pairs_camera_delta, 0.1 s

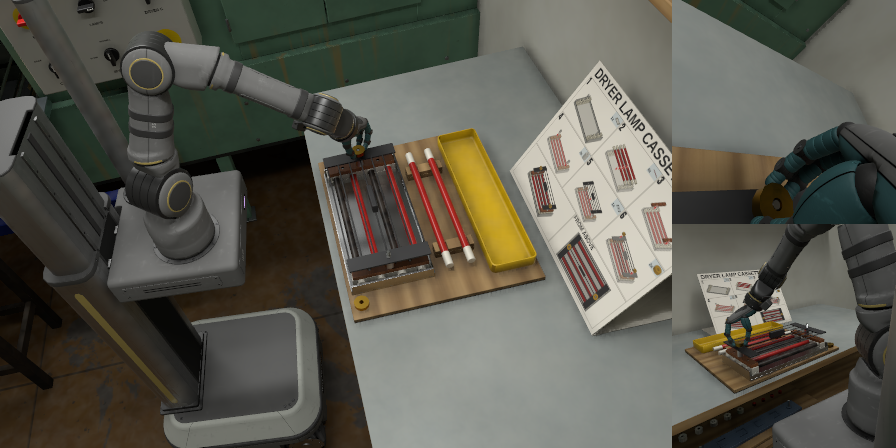R 47 -162 1291, 13 63 77, 55 -69 47, 21, tips 14 23 104, 20 56 105, 5 57 106. Base. Camera 1009, -13 -62 -78

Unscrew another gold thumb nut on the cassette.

position x=+1 y=-2 z=+1 rotation rx=-4.0 ry=-23.2 rz=-29.4 grip=-15 thumb thumb_x=+0 thumb_y=+14 thumb_z=-4 index index_x=-1 index_y=-7 index_z=-2 middle middle_x=+0 middle_y=-8 middle_z=-3 | base forward=+0 left=+0 turn_left=+0.0
